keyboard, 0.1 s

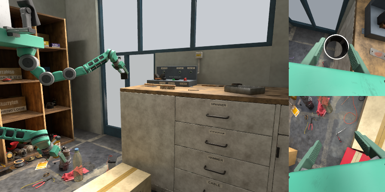R -560 563 1069, 1 82 57, 99 9 -15, 104. L -191 51 1763, 42 70 59, 82 0 -57, 67. Base. Camera 988, 0 15 99, 100 1 0

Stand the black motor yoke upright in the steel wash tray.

L> d8 r7 w1 e1 x13
